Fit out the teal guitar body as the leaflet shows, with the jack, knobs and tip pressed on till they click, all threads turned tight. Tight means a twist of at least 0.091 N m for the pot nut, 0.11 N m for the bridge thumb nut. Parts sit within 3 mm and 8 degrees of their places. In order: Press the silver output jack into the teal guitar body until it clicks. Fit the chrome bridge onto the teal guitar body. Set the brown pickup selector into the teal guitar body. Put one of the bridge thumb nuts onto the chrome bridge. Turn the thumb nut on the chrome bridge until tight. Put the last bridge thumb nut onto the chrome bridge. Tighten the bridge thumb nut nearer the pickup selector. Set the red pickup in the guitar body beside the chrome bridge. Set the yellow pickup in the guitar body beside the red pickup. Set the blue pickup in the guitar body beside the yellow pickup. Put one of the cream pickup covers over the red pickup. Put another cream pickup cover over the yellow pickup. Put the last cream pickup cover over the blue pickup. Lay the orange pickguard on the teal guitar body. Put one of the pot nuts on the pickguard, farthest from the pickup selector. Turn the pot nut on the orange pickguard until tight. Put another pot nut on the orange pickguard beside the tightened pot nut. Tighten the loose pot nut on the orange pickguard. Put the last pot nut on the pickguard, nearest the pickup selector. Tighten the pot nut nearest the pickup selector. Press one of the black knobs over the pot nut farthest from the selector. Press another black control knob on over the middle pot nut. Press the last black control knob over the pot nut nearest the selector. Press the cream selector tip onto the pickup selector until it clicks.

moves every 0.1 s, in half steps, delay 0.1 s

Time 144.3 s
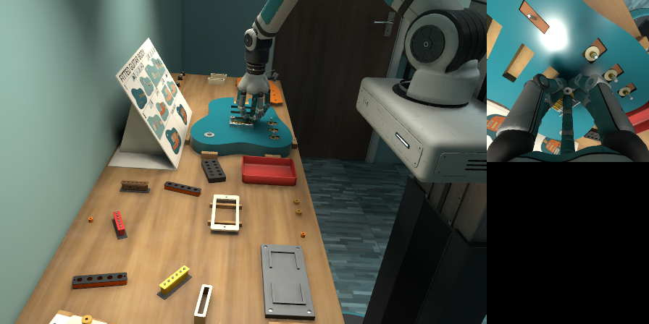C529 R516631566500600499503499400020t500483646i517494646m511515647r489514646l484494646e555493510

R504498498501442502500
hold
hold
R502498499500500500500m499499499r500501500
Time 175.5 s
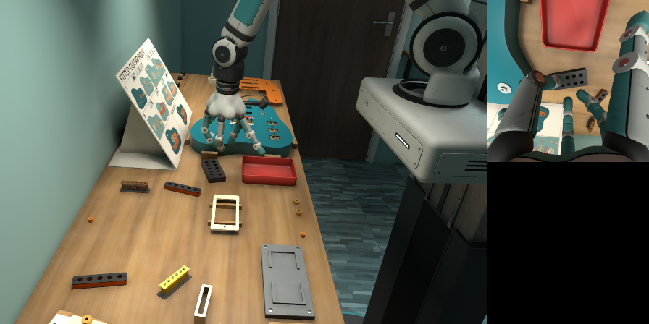C529 R496624496499600502423501436031t500476647i610464632m513519647r487519647l389464631e543473475

R481498374497554499500
R479498375496554502500
R482500375496554502500
R482500375498552501500
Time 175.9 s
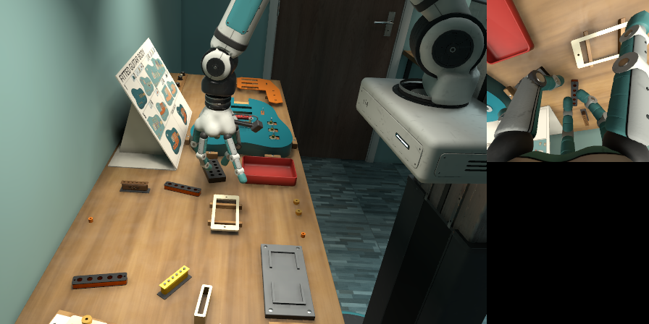C529 R491624466499600502403500476031t500476647i610464632m513519647r487519647l389464631e540472457

R480498376497552499500
R480498376496552500500
R480500376496550502500
R479500375498546501500
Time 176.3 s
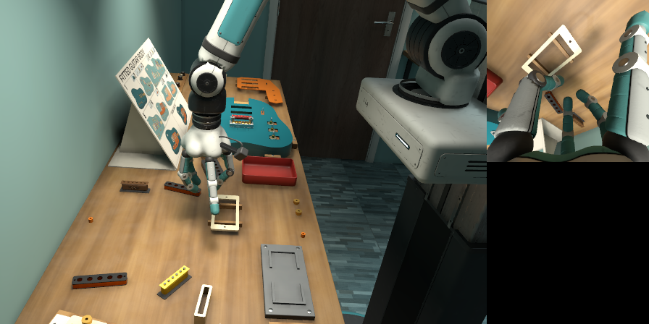C529 R487624439500600501401500513031t500476647i610464632m513519647r487519647l389464631e538473442

R477498376498544501500
R480498376497542499500
R480500376497540499500
R480506381498536501500
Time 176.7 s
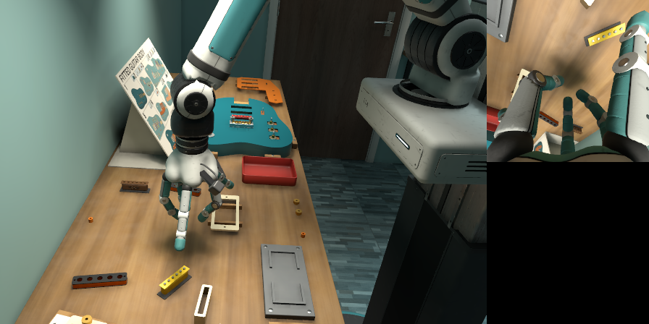C529 R483624415500600501408500540031t500476647i610464632m513519647r487519647l389464631e537475431

R482520391498530501500
R487532409496524502500
R492538443496516502500
R495534475498510501500
